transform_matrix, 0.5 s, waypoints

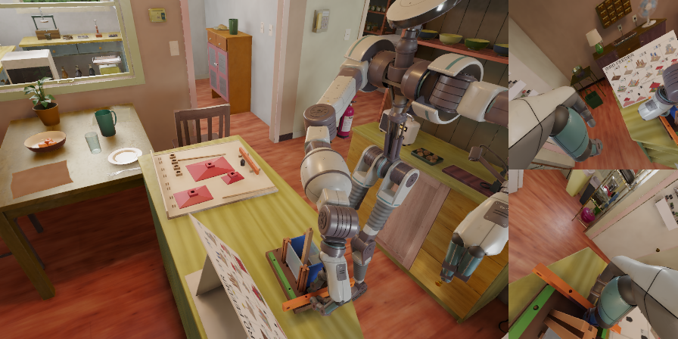R 708 435 48, 27 -28 -92, 17 95 -24, 8, tips 20 29 156, 29 57 148, 6 58 147. L 579 632 347, 0 0 -100, -98 -20 0, 15, tips 21 -33 153, 23 -83 155, 8 -54 93. Base. Camera 1108 766 822, -40 -72 -56, -88 47 2
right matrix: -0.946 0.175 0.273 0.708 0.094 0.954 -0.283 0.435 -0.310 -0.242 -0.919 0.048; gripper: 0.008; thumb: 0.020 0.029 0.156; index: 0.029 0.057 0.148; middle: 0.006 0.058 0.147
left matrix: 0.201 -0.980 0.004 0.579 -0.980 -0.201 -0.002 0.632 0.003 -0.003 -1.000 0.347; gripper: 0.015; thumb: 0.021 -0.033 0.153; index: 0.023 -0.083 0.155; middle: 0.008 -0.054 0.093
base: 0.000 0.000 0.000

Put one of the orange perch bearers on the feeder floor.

right matrix: -0.946 0.175 0.272 0.709 0.095 0.954 -0.283 0.435 -0.309 -0.242 -0.920 0.046; gripper: 0.010; thumb: 0.021 0.029 0.153; index: 0.030 0.057 0.147; middle: 0.007 0.061 0.145
left matrix: 0.201 -0.980 0.004 0.580 -0.980 -0.201 -0.002 0.633 0.003 -0.003 -1.000 0.347; index: 0.023 -0.082 0.155
